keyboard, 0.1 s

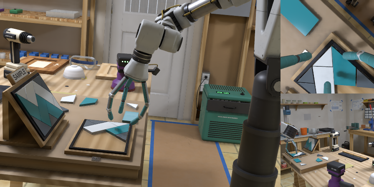R -23 437 1222, -22 97 8, 13 11 -98, 70, tips 0 -41 199, 36 20 200, -36 21 200. Base. Camera 534, 2 28 96, 100 -9 0

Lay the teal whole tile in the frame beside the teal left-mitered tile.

> d3 r1 w10 k1 e4
